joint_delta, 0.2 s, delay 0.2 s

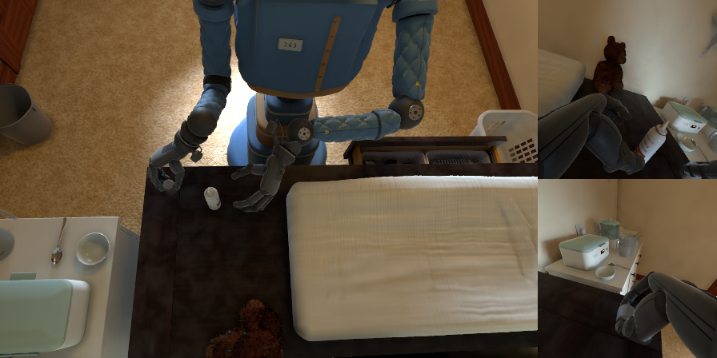R joints 13 2 5 122 145 99 -98, 477 -393 52, 49 -2 -87, -4 -100 0, 23, tips 17 26 123, 25 64 125, 6 67 124, -14 58 121. L joints 61 6 -83 92 3 -49 132, 512 -197 101, 11 -86 -50, -99 -13 0, 64, tips 17 -6 124, 27 -86 125, 6 -87 125, -16 -87 121. Torso joints 389. Camera 786 -175 913, -35 7 -93, 4 100 6

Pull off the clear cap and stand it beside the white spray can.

R477498501477502461526485t506535486i498477491m500489495r500500500 L536552502576543472499501t500499500i500500500m500499500r500500500
